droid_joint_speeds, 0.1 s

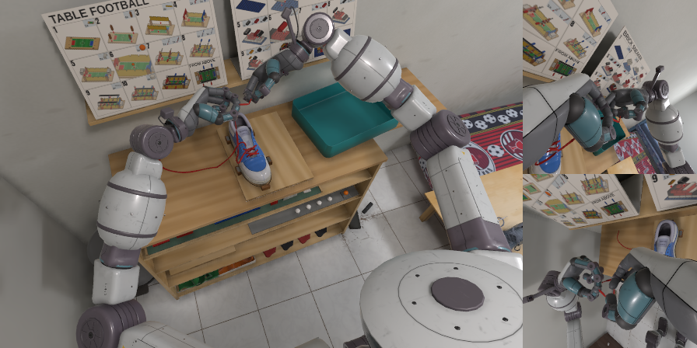R joints 123 27 -62 71 125 -84 72, 789 53 1193, -67 72 -17, 58 36 -73, 2, tips 24 42 133, 27 75 135, 9 54 93. L joints 98 48 -41 98 113 -48 50, 787 91 1184, -25 -95 -21, -97 25 0, 0, tips 24 -49 133, 28 -64 135, 9 -56 79. Torso joints 315. Base. Camera 176 271 1826, 51 -20 -84, -37 -93 0

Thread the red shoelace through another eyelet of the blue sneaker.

[-0.01, 0.00, 0.00, -0.01, 0.00, -0.01, -0.02, 0.98, 0.000, 0.000, 0.000, 0.000, 0.000, 0.000, 0.000, 0.000, 0.000, 0.01, -0.01, -0.01, -0.01, -0.01, 0.00, 0.00, 1.00, 0.000, 0.000, 0.000, 0.000, 0.000, 0.000, 0.000, 0.000, 0.000, 0.001, 0.000, 0.000, 0.00]
